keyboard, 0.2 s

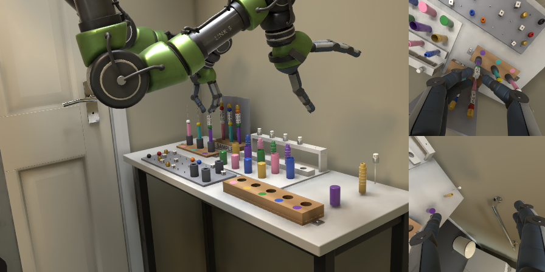R 267 116 927, 77 58 26, 61 -79 -5, 126, tips 0 -75 146, 12 74 147, -12 74 147. L -6 251 1434, 6 100 -2, -86 6 50, 15, tips 0 17 145, 12 -15 146, -12 -16 147. Base. Camera 416, -2 24 97, 100 7 0

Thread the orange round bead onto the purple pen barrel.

L> a15 f14 s26 i1 e3 j1
